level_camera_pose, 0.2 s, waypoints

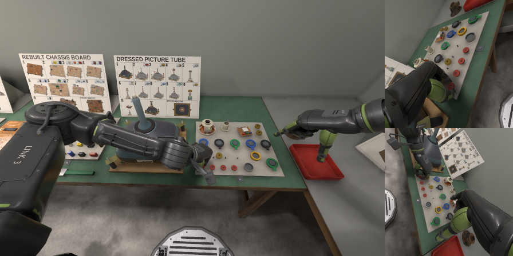R 295 329 241, 0 100 1, -69 -1 73, 72, tips 15 -12 123, 16 105 124, 6 43 75, -10 40 66, -21 39 60. L 37 509 271, 0 100 1, -67 1 -75, 9, tips 15 -29 125, 16 -61 126, 6 -44 74, -10 -40 66, -21 -39 59. Base. Head 2 47. Camera 524, 0 73 68, 100 0 0
R574582310500600501431499573072t500500500i500500500m500500500r500500500l500500500 L509627318500600501433501425009t500500500i500500500m500500500r500500500l500500500 B500500500 E500500

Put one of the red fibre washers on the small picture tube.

R574582310500600501431499573067t500505501i500495501 L509627318500600501433500425000t502486496i502512496m500500497r500500497l501499497
